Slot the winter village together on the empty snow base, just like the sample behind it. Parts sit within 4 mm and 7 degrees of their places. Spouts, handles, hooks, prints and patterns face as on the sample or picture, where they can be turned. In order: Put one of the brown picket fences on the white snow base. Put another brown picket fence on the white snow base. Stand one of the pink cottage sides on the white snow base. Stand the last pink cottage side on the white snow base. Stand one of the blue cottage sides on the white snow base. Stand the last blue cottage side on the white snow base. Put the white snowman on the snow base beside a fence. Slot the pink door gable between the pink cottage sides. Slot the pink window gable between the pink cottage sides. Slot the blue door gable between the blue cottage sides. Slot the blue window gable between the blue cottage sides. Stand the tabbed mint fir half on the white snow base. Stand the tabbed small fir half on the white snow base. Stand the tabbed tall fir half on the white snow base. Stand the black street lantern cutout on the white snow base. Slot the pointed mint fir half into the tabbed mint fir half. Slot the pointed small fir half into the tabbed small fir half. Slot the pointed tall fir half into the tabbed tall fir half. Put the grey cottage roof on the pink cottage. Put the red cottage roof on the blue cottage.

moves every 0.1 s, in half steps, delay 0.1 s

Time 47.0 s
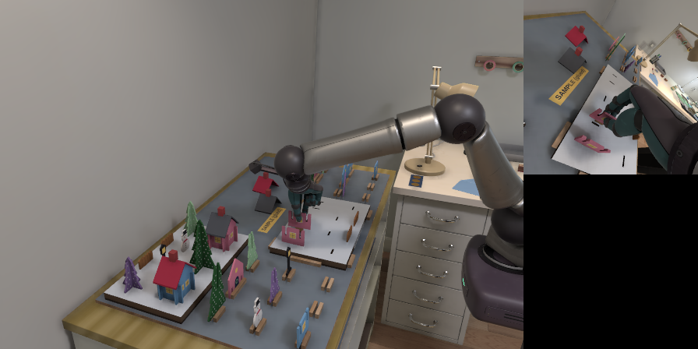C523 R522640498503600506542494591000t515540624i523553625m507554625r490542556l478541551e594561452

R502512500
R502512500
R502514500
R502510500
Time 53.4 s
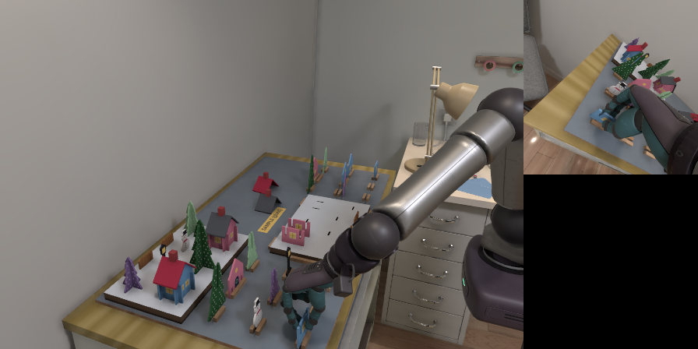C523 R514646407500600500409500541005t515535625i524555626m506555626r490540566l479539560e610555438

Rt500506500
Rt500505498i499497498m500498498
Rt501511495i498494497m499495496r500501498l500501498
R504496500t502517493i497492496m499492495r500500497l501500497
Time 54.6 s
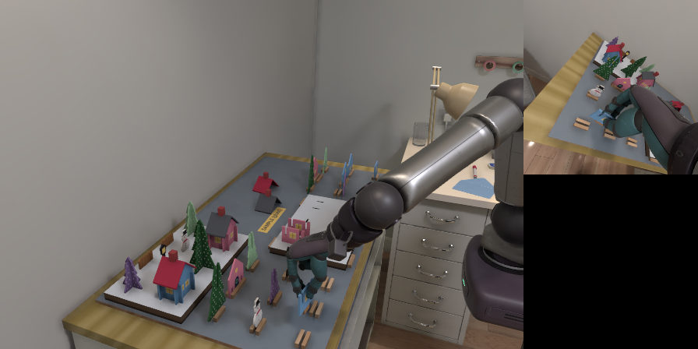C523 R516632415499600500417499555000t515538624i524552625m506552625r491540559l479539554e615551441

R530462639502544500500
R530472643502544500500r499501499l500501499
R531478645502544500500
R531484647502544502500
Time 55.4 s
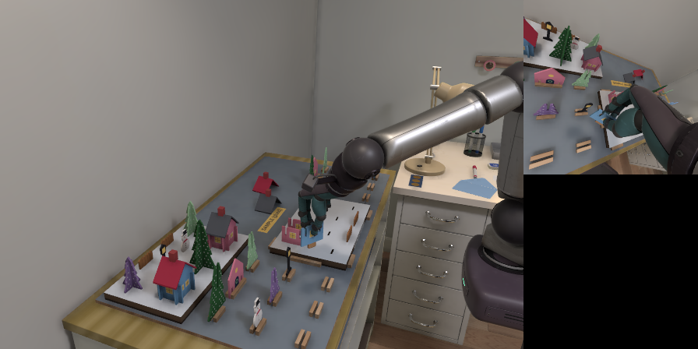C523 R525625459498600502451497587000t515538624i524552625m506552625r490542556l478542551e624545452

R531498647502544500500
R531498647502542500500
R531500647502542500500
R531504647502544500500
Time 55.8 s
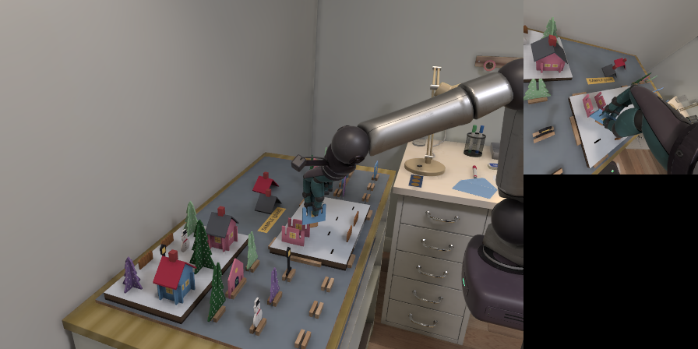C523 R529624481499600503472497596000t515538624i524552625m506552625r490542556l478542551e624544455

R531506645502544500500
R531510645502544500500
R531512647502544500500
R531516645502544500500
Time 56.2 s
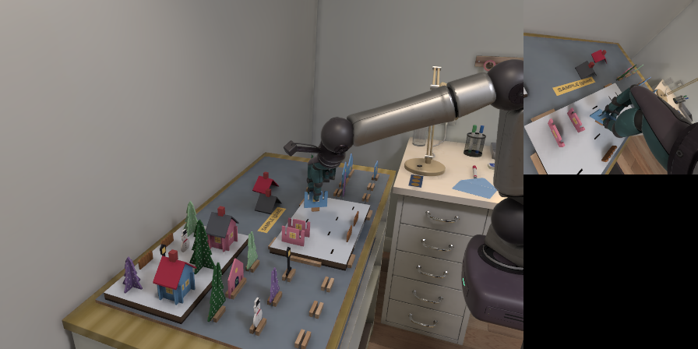C523 R533626504500600504495496600000t515538624i524552625m506552625r490542556l478542551e620545457

R530524643502542500500i497491496r500501500
R530532637504542500500
R526542621504542500500
R521550599504542500500
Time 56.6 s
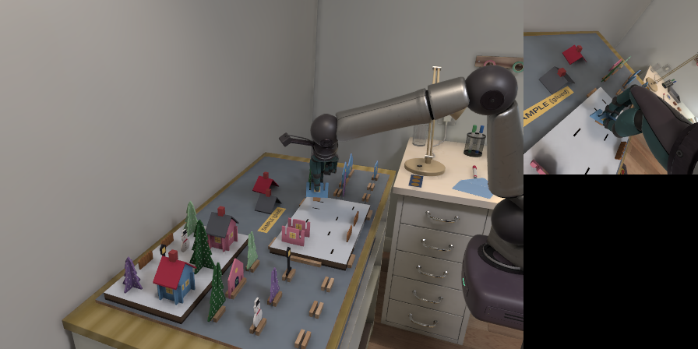C523 R537630526501600505518495598000t515538624i524552625m506552625r490543556l478542551e612548461

R514552566502538500500
R511548540502532500500
R507534518500522500500
hold
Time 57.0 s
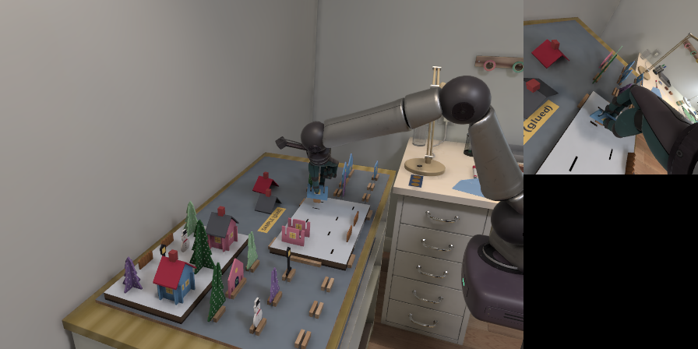C523 R539638536503600506537494593000t515538624i523552625m506552625r490543556l478542551e602554464

R502508502
hold
hold
hold
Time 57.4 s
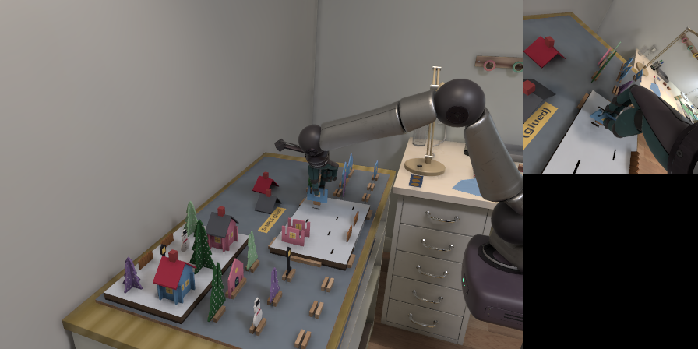C523 R540639537503600505541494591000t515538624i523552625m506552625r490543556l478542551e599556464

R502504500500500502500
R500508500498502502500
R500512500
R500514502
R500514502498500502500
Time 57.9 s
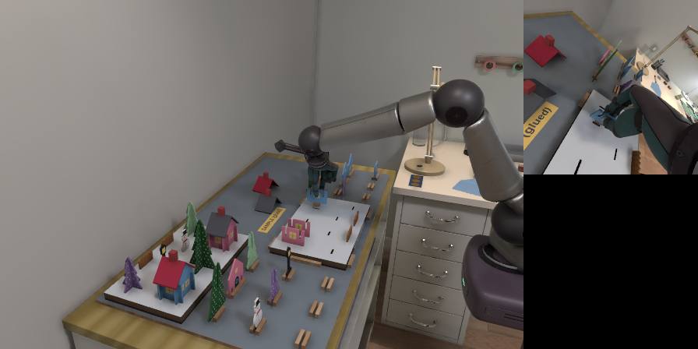C523 R539640537502600505541495591000t515538624i523552625m506552625r490543556l478542551e599556464

R502516500
hold
hold
hold
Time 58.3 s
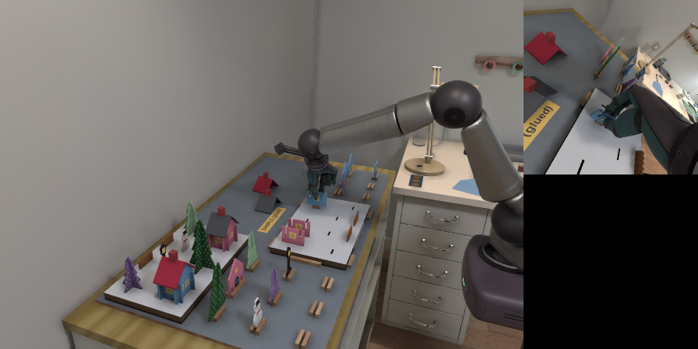C523 R539643537502600504541496591000t515538624i523552625m506552625r490543556l478542551e598556464

hold
R502508502
R502516502
R502524502
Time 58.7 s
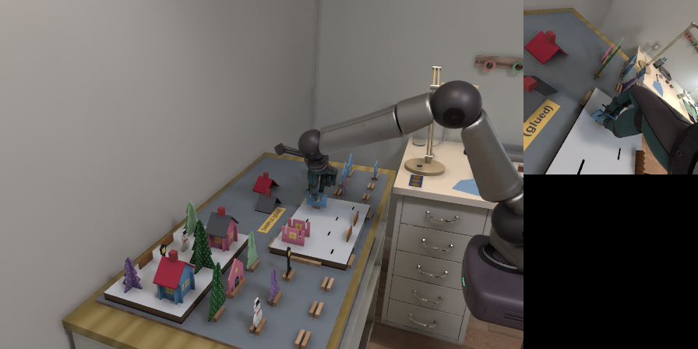C523 R539643537501600504541496591000t515538624i523551625m506552625r490543556l478542551e598557464

R502524500
R502520500
hold
hold
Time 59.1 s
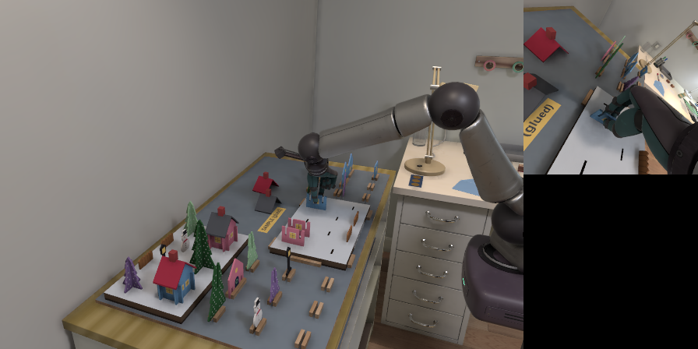C523 R539646537501600504541496591000t515538624i523551625m506552625r490543556l478542551e597557464

Rt502517494i498492497m500494497
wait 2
R502506500t501508497i499496498m500497498
R502502500t500499500i500499500m499500500
R502500500t500498500i500502500m500502500
R502496500t500496500i500504500m500504500
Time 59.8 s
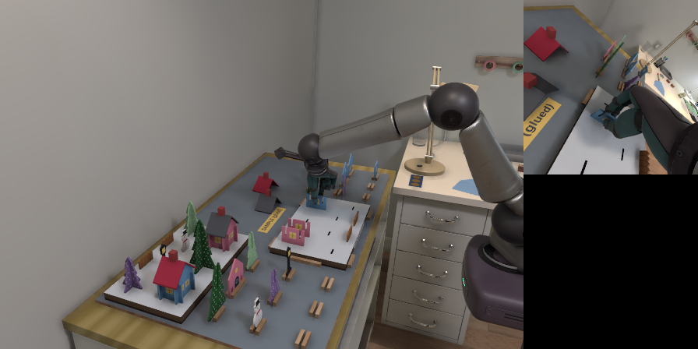C523 R539646537501600504541496591001t514536624i524552626m506553625r490543556l478542551e597558464

R504480500t500490500i500513500m500512500r500499502l500499501
R504464502500498500500t501486500i500517500m500516500r500497503l500500503
R506440504500490500500t501491500i500513500m500512501r500498506l500499503
R512422510500480500500r500499504l501498506
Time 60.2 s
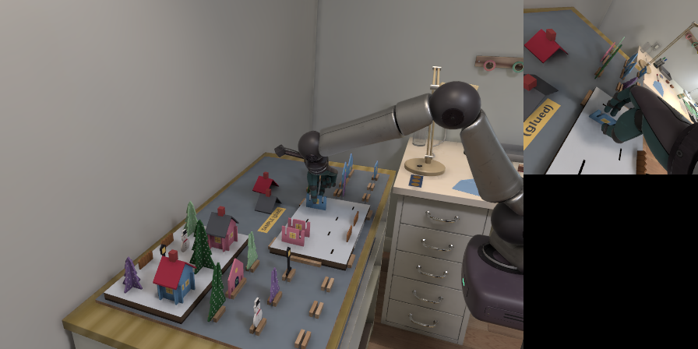C523 R539643537502600504541496591026t515525624i524566625m506566625r490541558l478542553e597557464

R527408527500468500500r500500503
R545406545500458500500m500501500r500500502l500500503
R564418564498452500500r500500502l500500502
R578434578498450500500r500500502
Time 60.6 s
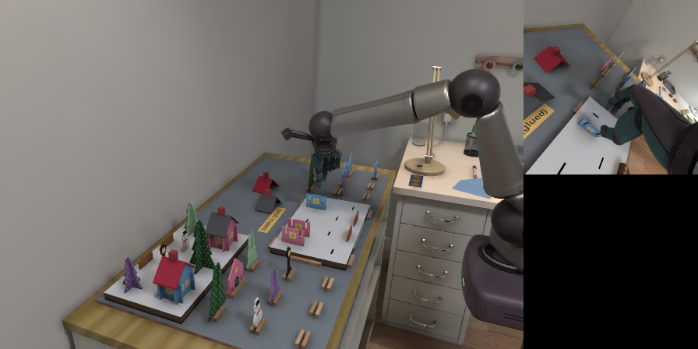C523 R543630541501600504525496597031t515524624i524570625m506569625r490540563l478540558e607551465

R587452585498450500500r500500502
R591464591500450500500r500500502
R593474593500450502500
R593482595500450502500
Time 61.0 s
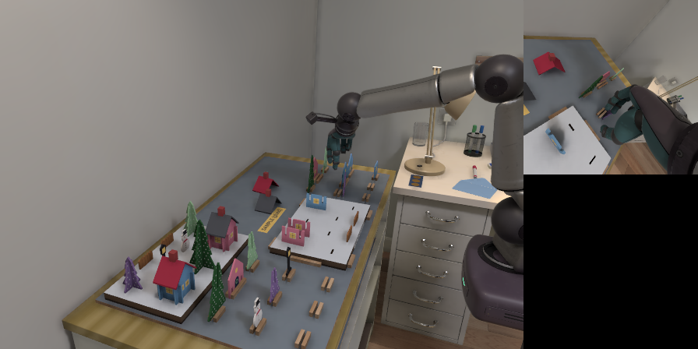C523 R556622554500600502498498600031t515524624i524570625m506570625r490540565l478540559e621544470

R595488595500450500500
R595492595500450500500
R595496595500450500500
R595498595500450500500
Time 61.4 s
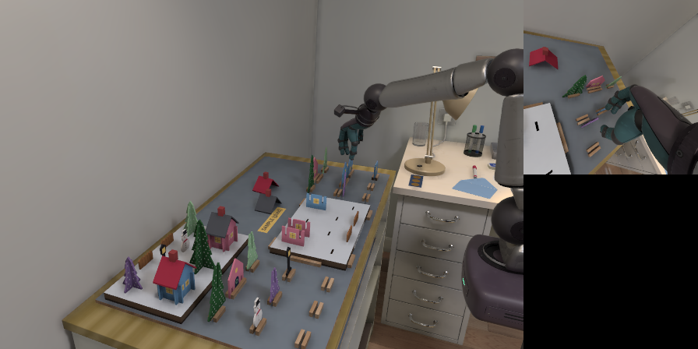C523 R570621568499600501472499596031t515524624i524570625m506570625r490540566l479540559e631542474

R595502597502448500500
R595508595502448500500
R595516595502448500500
R595522595500450500500
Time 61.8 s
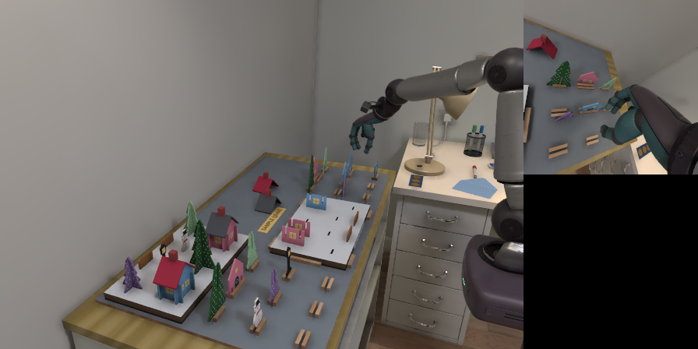C523 R584622583500600501447499585031t515524624i524570625m506570625r490540566l479540559e634543482

R591534591500450500500
R585548585500448500500
R572562572500448502500
R558570556502448502500
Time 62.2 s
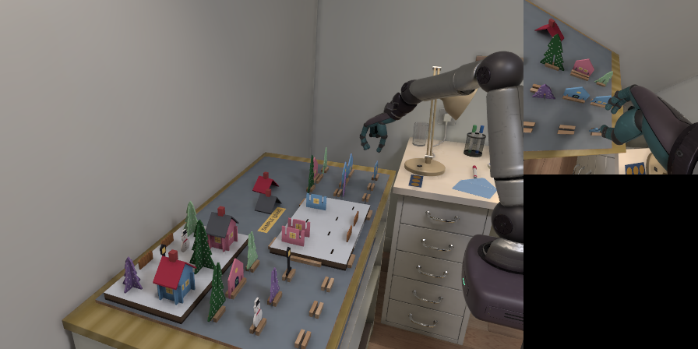C523 R597627597500600500427500568031t515524624i524570625m506570625r490540566l479540559e637546497

R539568535502450500500
R523558519502452500500
R512538508500464500500
hold
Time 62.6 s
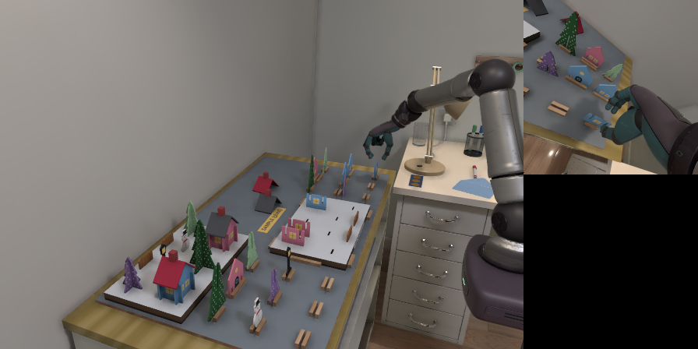C523 R603638603500600500411500546031t515524624i524570625m506570625r490540566l479540559e641553511

hold
hold
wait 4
R498498494
hold
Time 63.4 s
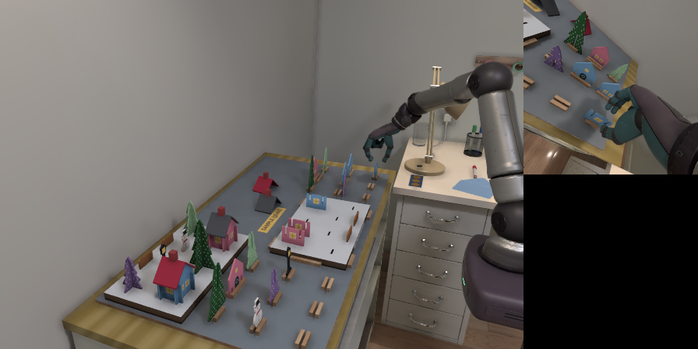C523 R603639604500600500409500541031t515524624i524570625m506570625r490540566l479540559e642555515

hold
hold
hold
R498518496t500504500i500495500m500495500
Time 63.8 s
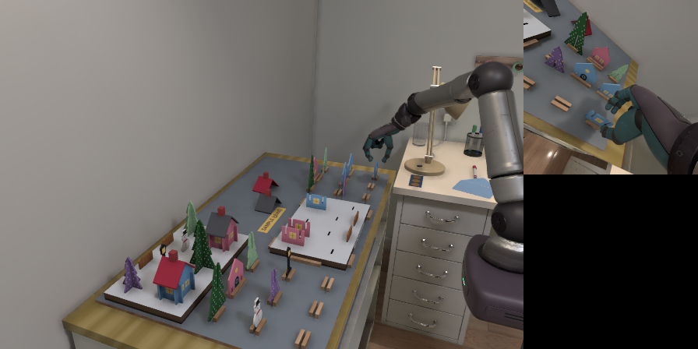C523 R603639603500600500409500541031t515524624i524570625m506570625r490540566l479540559e642554515

R496534494
R494542492t500504500i500495500m500495500
R498536494502500498500t500503500i500495500m500495500
R498522496t500503500i500495500m500495500
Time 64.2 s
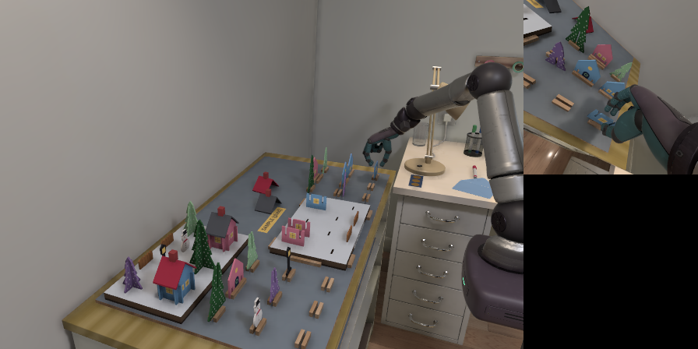C523 R602644602500600500409500541022t515528624i524564625m506565625r490540566l479540559e642555516

R500512498t500503500i500495500m500495500
R500504498500500500500t500504500i500495500m500495500
Ri500495500m500495500
Rt499504500i500494500m500495500
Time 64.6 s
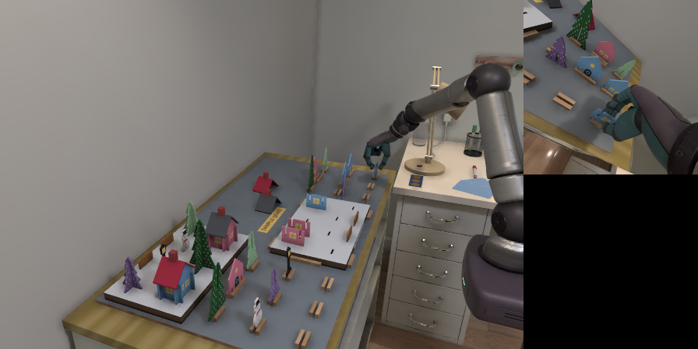C523 R602646602501600500409500541012t516531624i524558626m506558625r490540566l479540559e642556516

Rt499504500i500494500m500495500
Rt500504500i500494500m500495500
Rt500504500
Rt500501500m500499499
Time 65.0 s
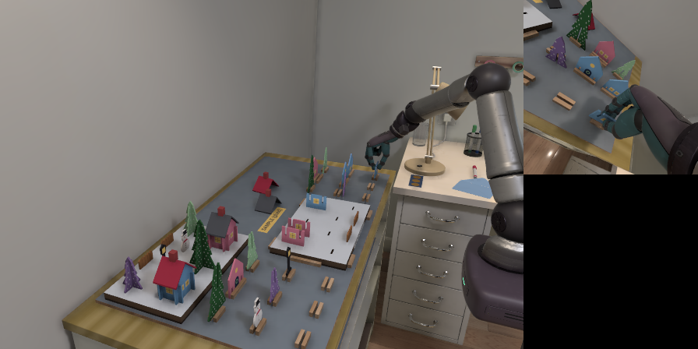C523 R602646602500600500409500541002t515535624i524552626m506552626r490540566l479540559e642556516

R502496498t501507498i499496498m500497498r500500499
R502484498t501513495i498493497m500494496r500500497l500500498
R502466496500498500500t502518493i497492496m499492496l501500497
R500438494500486502500t502516494r500500497
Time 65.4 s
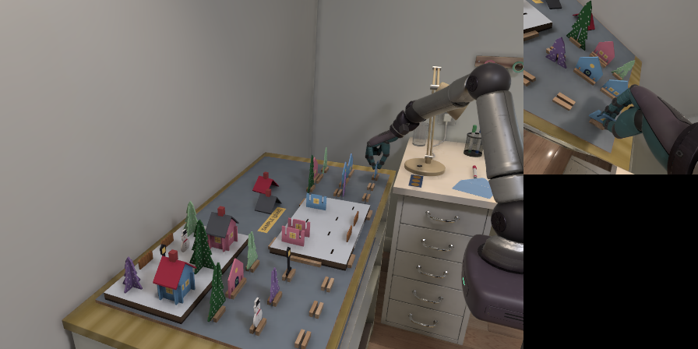C523 R602645602500600500409500541000t515537624i524551626m507552625r490540564l478540558e642556516

R494418490500474502500t502516494i498491496r500500497l501501498
R481406479500462502500r500500497l500500498
R465406465500454502500r500500497l500500498
R450416448500450502500
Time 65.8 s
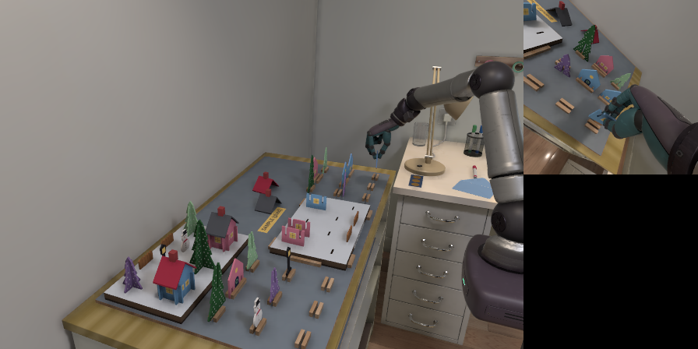C523 R601634601499600500404499528000t515537624i525551625m505552625r490540560l479540555e643554514

R438428436500450502500m500492496r500501497l500501498
R428442428500450502500
R422456424500450502500
R420468419500450502500r499501499l500501498
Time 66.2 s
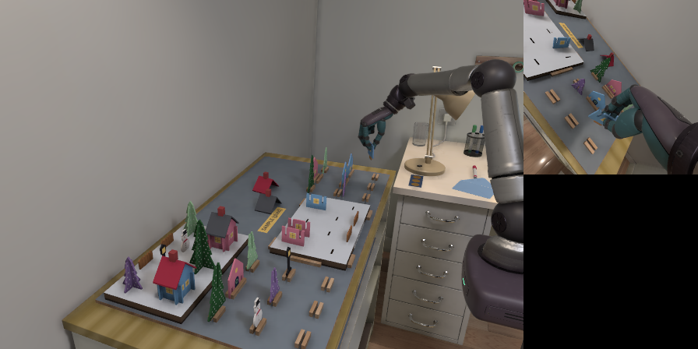C523 R591623592499600500400499502000t515537624i525551625m506552625r491541557l479541553e642553512

R419478417500448502500
R417486417500448502500
R415492417498448502500r500501499
R415496417498450502500
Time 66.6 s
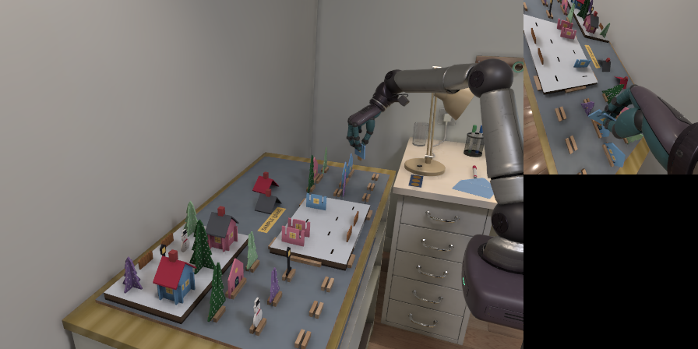C523 R578620579498600500403498474000t515537624i525551625m506552625r490542557l478542551e639552510

R415500417498450502500
R417506417498450502500
R417510417498450504500
R419518417498450504500
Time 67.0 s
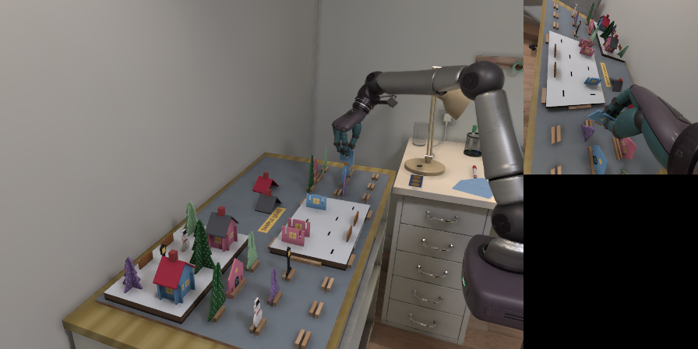C523 R565620567497600498414497449000t515537624i525551625m506552625r490542556l478542551e635554511

R418524419498450502500
R422538422498448502500
R426550428498448502500
R440566440498450502500
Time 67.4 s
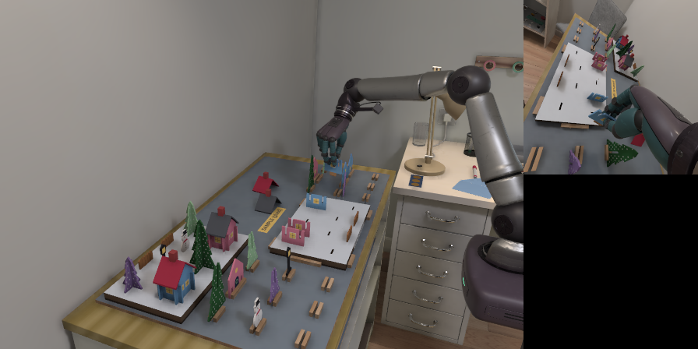C523 R552624554497600496431495428000t515537624i525551625m506552625r490542556l478542551e628557514

R453574455498452502500
R471572469498456502500
R485562484498462502500
R494540492500474502500
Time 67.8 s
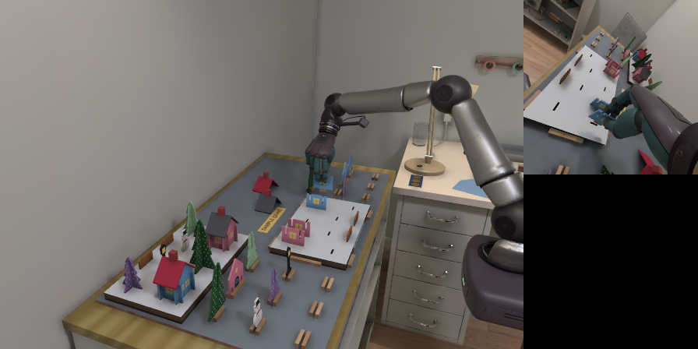C523 R545635547497600495451494413000t515537624i525551625m506552625r490542556l478542551e620563519

R500522496
hold
hold
hold
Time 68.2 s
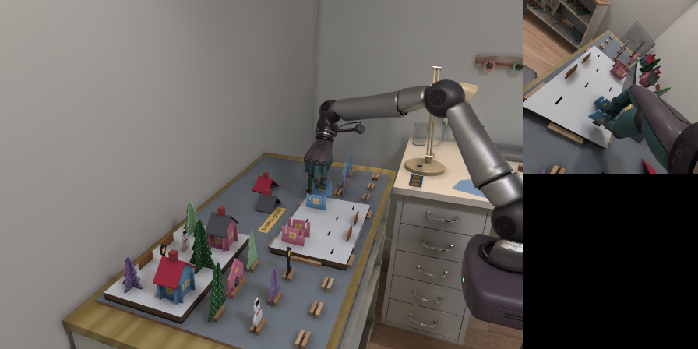C523 R544639547497600494459494409000t515537624i525551625m506552625r490542556l478542551e618567521

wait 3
R502498500
hold
Rt503516494i496490496r500501500
hold
hold
R500502498502504504500
